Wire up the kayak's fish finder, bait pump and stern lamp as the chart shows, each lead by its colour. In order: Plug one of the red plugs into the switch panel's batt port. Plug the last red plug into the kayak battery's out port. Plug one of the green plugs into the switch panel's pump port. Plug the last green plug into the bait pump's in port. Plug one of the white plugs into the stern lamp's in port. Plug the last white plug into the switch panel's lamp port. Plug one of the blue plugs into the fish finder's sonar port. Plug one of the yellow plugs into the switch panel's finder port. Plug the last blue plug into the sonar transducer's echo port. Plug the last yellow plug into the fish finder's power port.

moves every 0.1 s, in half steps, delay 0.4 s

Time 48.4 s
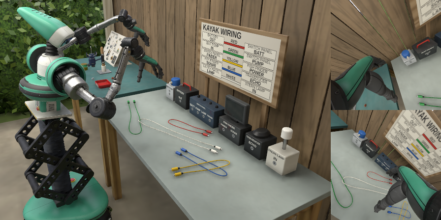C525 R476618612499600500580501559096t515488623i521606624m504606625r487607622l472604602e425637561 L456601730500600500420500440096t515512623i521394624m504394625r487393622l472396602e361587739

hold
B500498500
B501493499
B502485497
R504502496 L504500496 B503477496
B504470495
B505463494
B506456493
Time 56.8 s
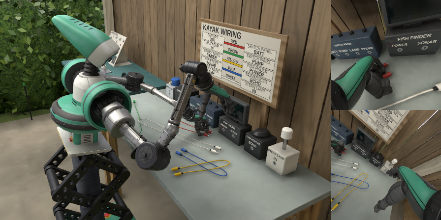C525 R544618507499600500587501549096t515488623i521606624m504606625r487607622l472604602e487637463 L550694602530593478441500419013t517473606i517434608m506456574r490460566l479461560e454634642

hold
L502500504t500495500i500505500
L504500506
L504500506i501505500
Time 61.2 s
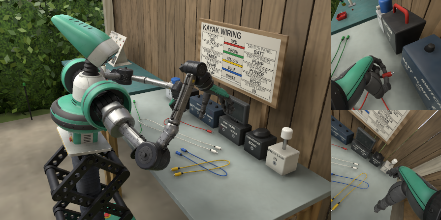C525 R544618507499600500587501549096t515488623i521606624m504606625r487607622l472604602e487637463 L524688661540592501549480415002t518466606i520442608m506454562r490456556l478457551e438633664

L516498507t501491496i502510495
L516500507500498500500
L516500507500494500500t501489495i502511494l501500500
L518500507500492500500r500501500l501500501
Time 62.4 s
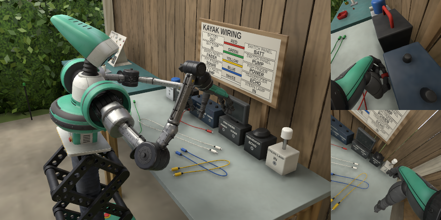C525 R544618507499600500587501549096t515488623i521606624m504606625r487607622l472604602e487637463 L535689667538592504555481419002t516465605i519442607m506454562r490457556l478458551e448631653

L508500504500504500500
L500500502500508500500
L496500498500508500500
L492500496500508500500
L492500496
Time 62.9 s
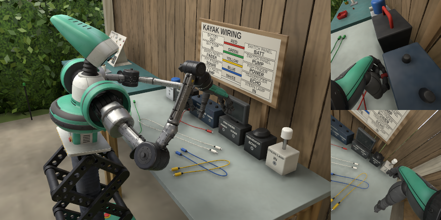C525 R543618507499600500587501549096t515488623i521606624m504606625r487607622l472604602e487637463 L536689667539592504555480419001t514464605i518442607m506454562r490457556l478458551e448631653

Lt503481488i504519487
Lt503480487i504520486
Lt503479486
hold
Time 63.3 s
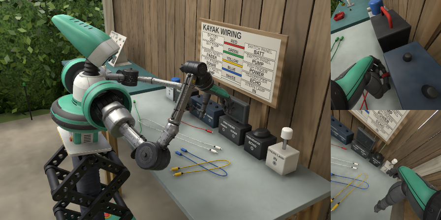C525 R544618507499600500587501549096t515488623i521606624m504606625r487607622l472604602e487637463 L535689667539592502550480416001t517465605i519443608m506454562r490457556l478458551e446631656

L498498500
hold
hold
hold
L498498500
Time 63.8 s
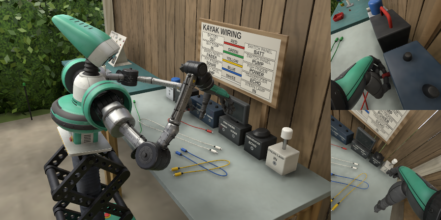C525 R544618507499600500587501549096t515488623i521606624m504606625r487607622l472604602e487637463 L535689667539592502550480416001t517465606i519443608m506454562r490457556l478458551e445631657

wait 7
Lt501483490i503517489
Lt500493496i501507496
Lt500501500i499500500
Li500499500
L500500500t500502500i500499500
Lt500502500i500498500
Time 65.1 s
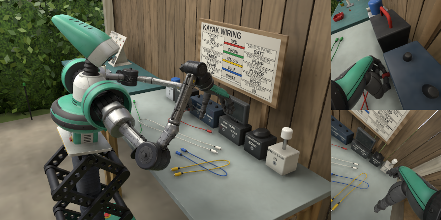C525 R544618507499600500587501549096t515488623i521606624m504606625r487607622l472604602e487637463 L535689667539592502550480416001t517465606i519443608m506454562r490457556l478458551e446631656

Lt500505500i499495499m500500501r500500501l500500501
Lt500508500i499492499m500501505r500502504l500501504
Lt500505500i499494500m500501506r500501503l500501503
Lt501501500i500498500m500500506r500502506l501502505
Lm500500506r500500504l501500503
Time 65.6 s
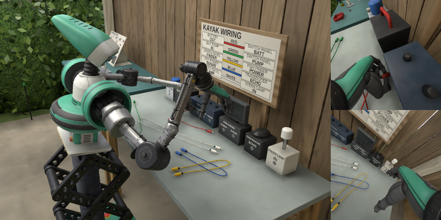C525 R544618507499600500587501549096t515488623i521606624m504606625r487607622l472604602e487637463 L535689667539592502550480416005t517467606i518440608m506454562r490457556l478458551e446631656

Lm500501505r500500504l500500503
L498498500m500501504r500500502l500500502
L498490498r500500502
L494478496r500500502l501500501
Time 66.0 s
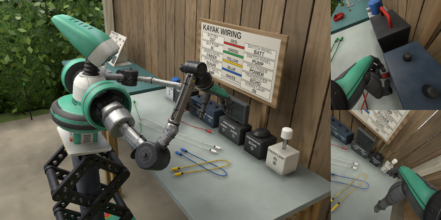C525 R544618507499600500587501549096t515488623i521606624m504606625r487607622l472604602e487637463 L535689667539592502550480416015t517474606i517433608m506455568r490459560l478460555e446631656

L481462489l501500501
L467452482r500501501
L456462468500506500500l500501501
L454480456502512500500
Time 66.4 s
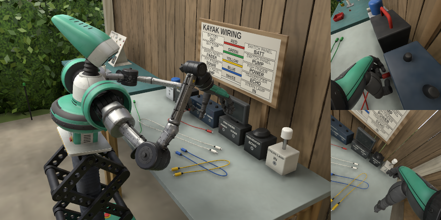C525 R544618507499600500587501549096t515488623i521606624m504606625r487607622l472604602e487637463 L535689667539592502550480416013t518473606i518433607m506456574r490459564l478460558e445631657

L479496443504528502500
L515498433506544504500
L540500424510556504500
L550502419512562501500
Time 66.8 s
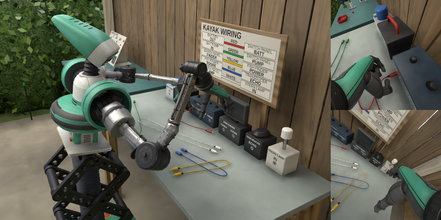C525 R544618507499600500587501549096t515488623i521606624m504606625r487607622l472604602e487637463 L530681664539592502550480416013t518473606i518433607m506456574r490459566l479460559e441628662

L552506417512566499500
L552510417510566498500
L550516419510566496500
L552518419510566494500
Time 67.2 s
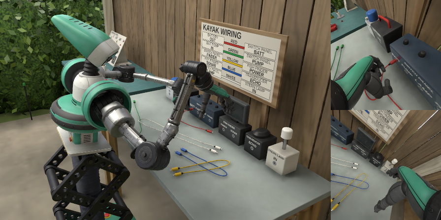C525 R544618507499600500587501549096t515488623i521606624m504606625r487607622l472604602e487637463 L530680650538593495525485404013t518473606i518433607m506456574r490460566l478461560e441628662

L548520424508562494500
L543520432506554494500
L530516452504538496500
L517508473502522496500
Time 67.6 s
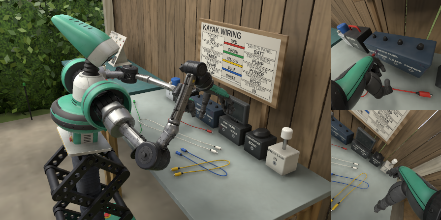C525 R544618507499600500587501549096t515488623i521606624m504606625r487607622l472604602e487637463 L541682633534593486479493402013t518473606i518433607m506456574r490460566l478461560e446627657

hold
L502500498500502498500
L500500502
hold
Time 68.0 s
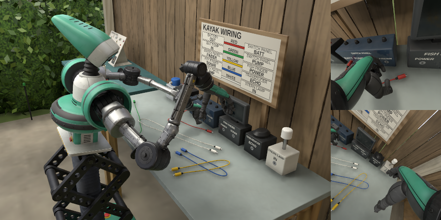C525 R544618507499600500587501549096t515488623i521606624m504606625r487607622l472604602e487637463 L549686620531593479447499415013t518473606i518433607m506456574r490460566l478461560e449628653

hold
hold
L504504496500498500500
L509508488500496500500
L521518475500492500500
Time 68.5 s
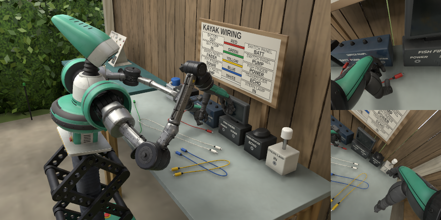C525 R544618507499600500587501549096t515488623i521606624m504606625r487607622l472604602e487637463 L550686618531593478442500419013t518473606i518433607m506456574r490460566l478461560e449629652

L528524467500490500500
L525524471500490500500
L515520481500492500500
L506518494
L502520498
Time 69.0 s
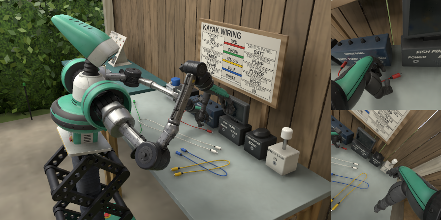C525 R544618507499600500587501549096t515488623i521606624m504606625r487607622l472604602e487637463 L552688616531593479444500417013t518473606i518433607m506456574r490460566l478461560e451630649

L500520502
L502518502
L502512502
L500506502
